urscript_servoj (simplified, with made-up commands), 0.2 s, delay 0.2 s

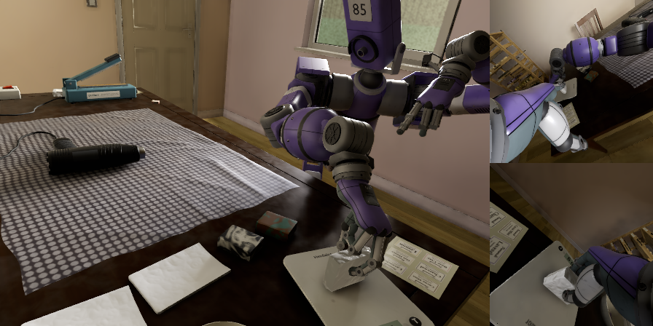R joints 116 19 -55 56 49 -66 -8, 780 -135 62, 20 -23 -95, 84 54 5, 20, tips 15 29 124, 24 64 125, 6 64 125, -10 42 56. L joints 150 45 -78 120 -86 76 -140, 470 50 213, 0 0 -100, -77 64 0, 67, tips 19 -7 124, 27 -142 99, 5 -35 72, -9 -33 67. Torso joints 218. Camera 1246 -301 430, -91 -6 -41, -11 99 9
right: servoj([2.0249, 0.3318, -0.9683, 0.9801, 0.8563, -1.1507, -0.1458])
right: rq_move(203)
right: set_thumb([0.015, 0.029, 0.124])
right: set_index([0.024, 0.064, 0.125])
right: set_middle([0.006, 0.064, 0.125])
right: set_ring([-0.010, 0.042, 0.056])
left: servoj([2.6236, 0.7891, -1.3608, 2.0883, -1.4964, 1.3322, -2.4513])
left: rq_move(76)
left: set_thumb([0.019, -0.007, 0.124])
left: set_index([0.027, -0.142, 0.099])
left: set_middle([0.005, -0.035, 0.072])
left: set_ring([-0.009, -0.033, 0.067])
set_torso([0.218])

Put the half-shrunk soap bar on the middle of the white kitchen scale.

right: servoj([2.0226, 0.3379, -0.9801, 0.9839, 0.8629, -1.1399, -0.1410])
right: rq_move(241)
right: set_thumb([0.016, 0.035, 0.123])
right: set_index([0.024, 0.061, 0.124])
right: set_middle([0.006, 0.061, 0.124])
right: set_ring([-0.010, 0.041, 0.057])
left: set_thumb([0.019, -0.006, 0.124])
left: set_index([0.026, -0.143, 0.097])
left: set_middle([0.005, -0.035, 0.073])
left: set_ring([-0.010, -0.033, 0.067])
